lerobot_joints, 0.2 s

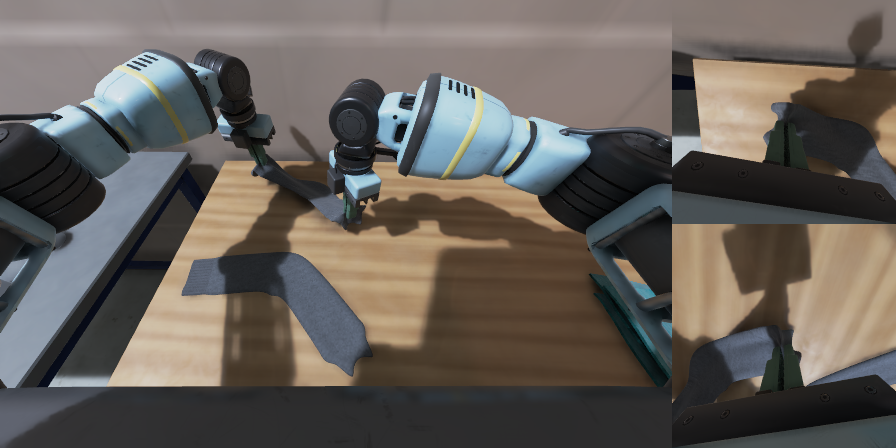R joints 119 16 -85 87 88 -93 -43, 528 -31 891, 0 1 -100, -91 -42 -1, 4. L joints 120 20 -87 52 85 -83 21, 707 197 893, 17 -4 -99, -19 -98 0, 3. Torso joints 356. Base. Head 0 52. Camera 207 0 1251, 62 0 -78, 0 -100 0
{"right_j1.pos": 118.7, "right_j2.pos": 15.8, "right_j3.pos": -85.4, "right_j4.pos": 87.3, "right_j5.pos": 87.8, "right_j6.pos": -93.3, "right_j7.pos": -43.2, "right_grip.pos": 3, "left_j1.pos": 120.3, "left_j2.pos": 20.5, "left_j3.pos": -86.7, "left_j4.pos": 52.1, "left_j5.pos": 84.5, "left_j6.pos": -83.1, "left_j7.pos": 20.6, "left_grip.pos": 3, "t1.pos": 356.5, "forward.pos": 0.0, "left.pos": 0.0, "turn_left.pos": 0.0, "pan.pos": -0.1, "tilt.pos": 51.6}

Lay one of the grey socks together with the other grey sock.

{"right_j1.pos": 120.8, "right_j2.pos": 15.4, "right_j3.pos": -84.4, "right_j4.pos": 87.3, "right_j5.pos": 89.9, "right_j6.pos": -95.1, "right_j7.pos": -42.6, "right_grip.pos": 0, "left_j1.pos": 122.2, "left_j2.pos": 20.1, "left_j3.pos": -85.9, "left_j4.pos": 51.3, "left_j5.pos": 85.1, "left_j6.pos": -86.2, "left_j7.pos": 19.9, "left_grip.pos": 2, "t1.pos": 355.8, "forward.pos": 0.0, "left.pos": -0.1, "turn_left.pos": 0.0, "pan.pos": -0.1, "tilt.pos": 51.6}
